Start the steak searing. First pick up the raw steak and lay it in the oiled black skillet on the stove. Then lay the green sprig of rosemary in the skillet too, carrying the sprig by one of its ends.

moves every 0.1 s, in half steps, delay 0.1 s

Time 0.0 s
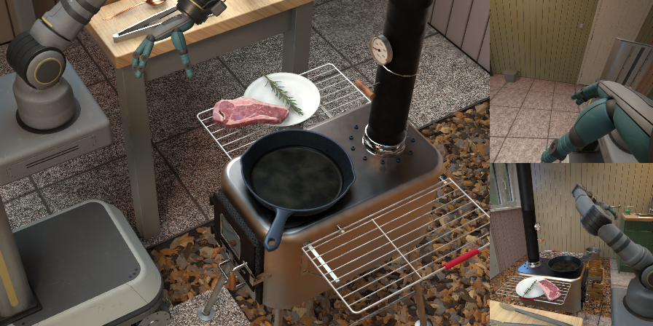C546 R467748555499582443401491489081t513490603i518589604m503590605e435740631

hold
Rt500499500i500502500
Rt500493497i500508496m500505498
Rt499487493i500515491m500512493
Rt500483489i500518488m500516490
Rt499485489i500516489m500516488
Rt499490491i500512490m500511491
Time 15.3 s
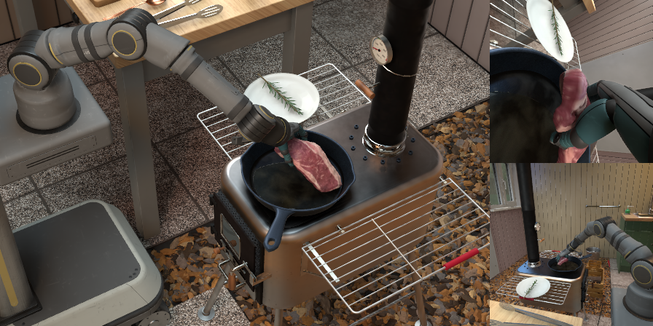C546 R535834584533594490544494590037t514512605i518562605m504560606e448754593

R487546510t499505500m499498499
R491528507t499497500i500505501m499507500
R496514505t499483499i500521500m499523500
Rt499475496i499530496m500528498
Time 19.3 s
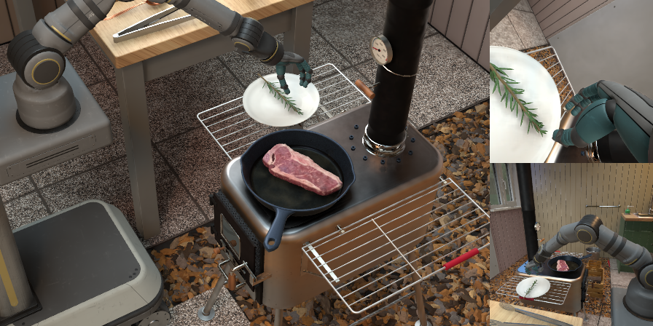C546 R537831642521595475583496556035t513516605i518563605m504563605e440748634

hold
hold
R501510498t500503499
R500524496t500507499i500497500m500499500
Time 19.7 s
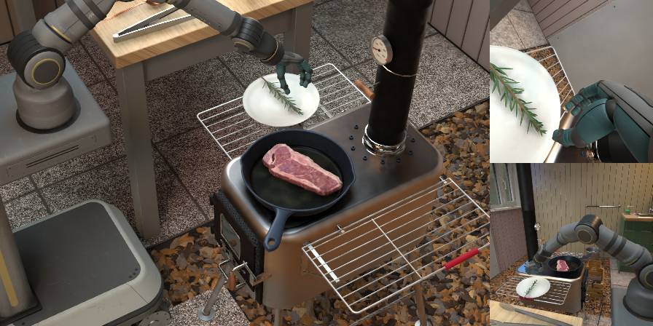C546 R537831642521595475583496556035t513516605i518563605m504563605e440748634

R503548493t500502500i500498500m500498500
R504566491500498500500t500502500i500499500m500499500
R504568491t500505499i500497499m500498499
R503560493t500499500i500499500m500499500
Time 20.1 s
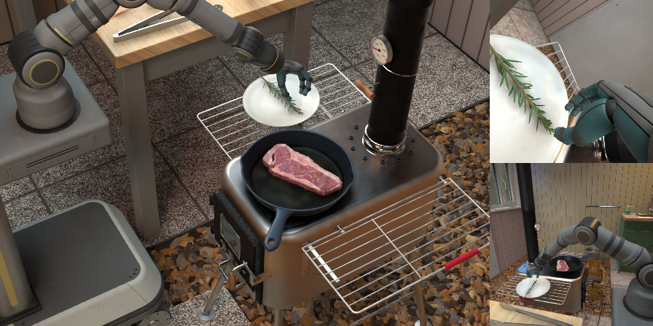C546 R538839641521594475583496556030t513519604i518561605m504562605e442750632

R502544494
R503534497t500500501i500499501m500499501
R502522496t500503500i500496500m500496500
R501514498t500504500m500495500
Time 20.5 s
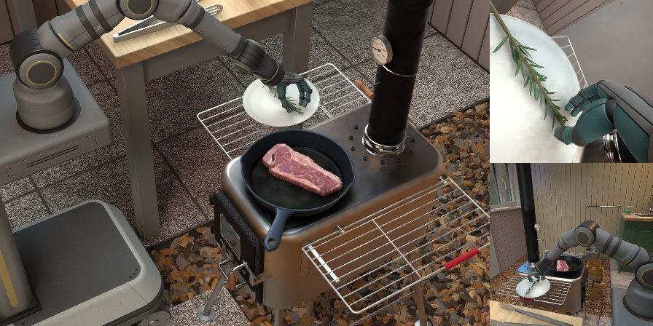C546 R538846640521594475582496556028t513520604i518560605m504561605e446754627

Rt500505500i500495500m500495500
Ri500496500m500495500
Rt500504500i500496500m500495500
Rt500499500i500500499m500495500
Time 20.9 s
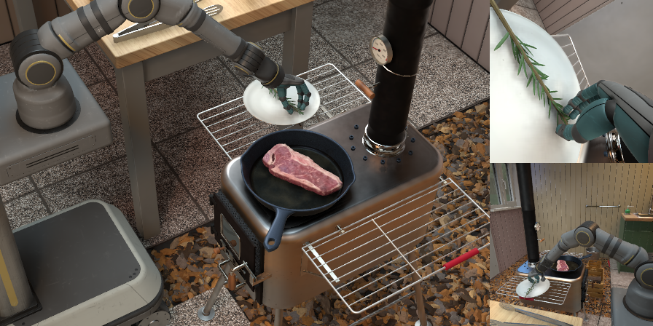C546 R538848640521594475582496556018t512524605i518555605m504555605e447755626

Rm500495500
Rt501503499i500498499m500500499
Rt501509498i500495499m500500499
Rt501514497i500492499m500499499
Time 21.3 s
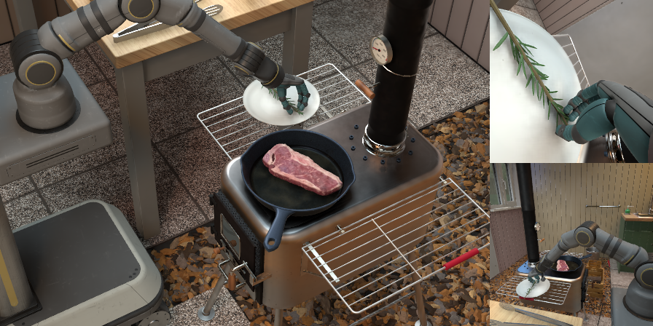C546 R538848640521594475582496556017t512523605i518554605m504552605e447755626

hold
Rt501511497m500497499
R500496500i499492498m500496498
R500488500
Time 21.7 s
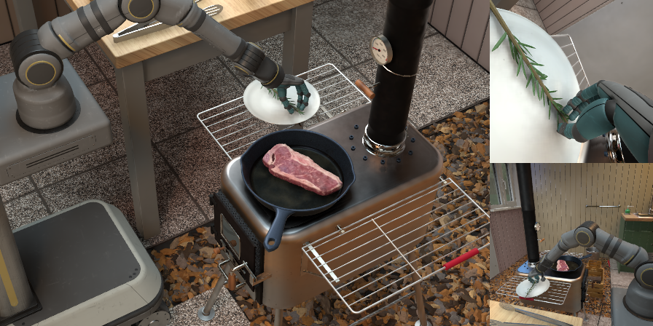C546 R538848640521594475582496556015t512526604i518554605m503553605e447755626

R501474498
R501462498
R500446496
R499428491e469468526
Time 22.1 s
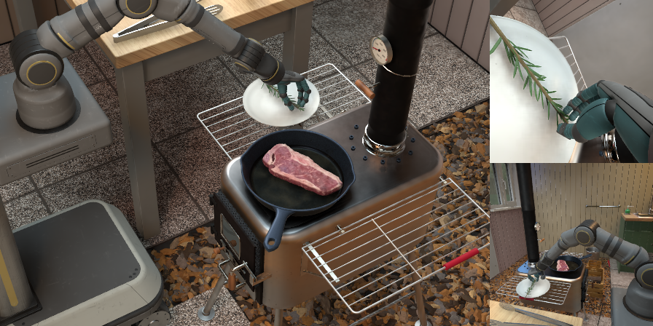C546 R538844640521595475582496556015t512526604i518554605m503552605e446753627

R501412487e465464526
R500406485
R499416487
R500434489
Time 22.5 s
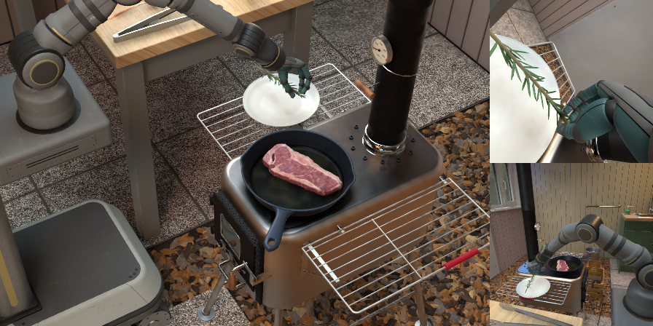C546 R538831638521595475582496557015t512526604i518554605m503552605e441748631

R501458494
hold
hold
R500498500
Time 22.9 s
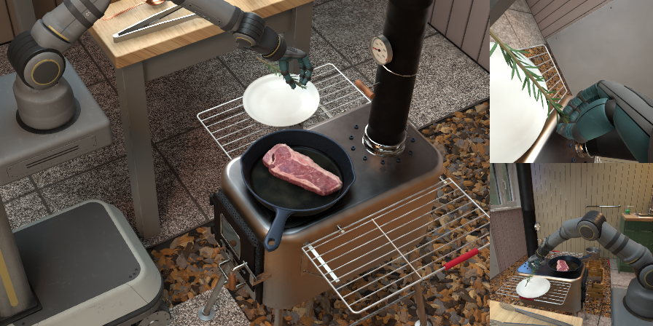C546 R538824637521594475582496556015t512526604i518554605m503552605e438745632

hold
Rt502510497i500492497m500498499
R499498497
R498498488502502501500
